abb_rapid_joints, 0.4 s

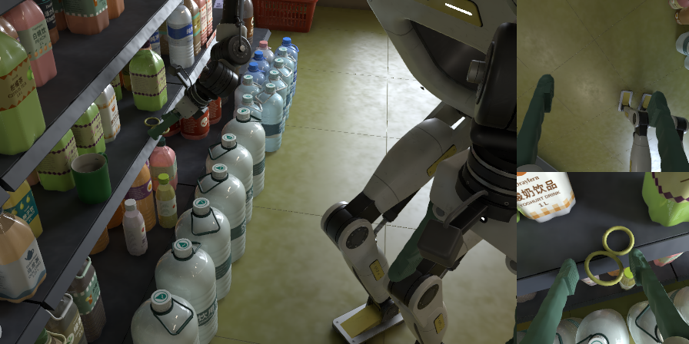R joints 37 78 -67 113 26 -65 -70, 391 -638 17, 44 -56 -70, -79 -62 0, 69. L joints 1 134 43 111 -74 30 144, 540 401 412, 0 0 -100, 0 -100 0, 124. Torso joints 268. Camera 889 568 835, -45 -66 -61, -83 56 1
T_ROB_R: MoveAbsJ [36.6,78.1,-66.7,112.6,26.2,-65.0,-70.4], vmax, fine, tool0;
T_ROB_R: g_MoveTo 68.7;
T_ROB_L: MoveAbsJ [0.7,134.2,42.6,110.6,-73.6,30.3,144.2], vmax, fine, tool0;
T_ROB_L: g_MoveTo 124.0;
Set_torso [267.8];

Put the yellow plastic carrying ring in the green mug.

T_ROB_R: MoveAbsJ [36.6,76.9,-67.0,111.1,26.9,-64.4,-71.2], vmax, fine, tool0;
